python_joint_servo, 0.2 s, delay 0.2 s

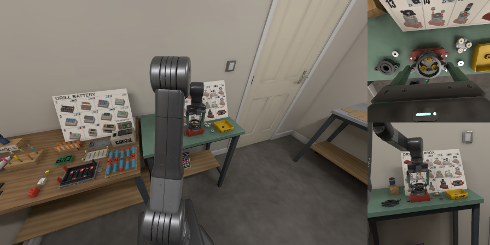R joints 22 36 72 0 72 -26, 535 -266 947, 0 0 -100, 6 -100 0, 96. Torso joints 370. Base. Camera -84 -23 1427, 78 -21 -59, -26 -97 0
arm.servo_j([0.390, 0.623, 1.256, 0.002, 1.260, -0.450])
arm.gripper.move(0.096)
torso.move(0.370)
base.move(0.000, 0.000, 0.000)

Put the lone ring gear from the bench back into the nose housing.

arm.servo_j([0.390, 0.634, 1.267, 0.001, 1.238, -0.450])
arm.gripper.move(0.086)
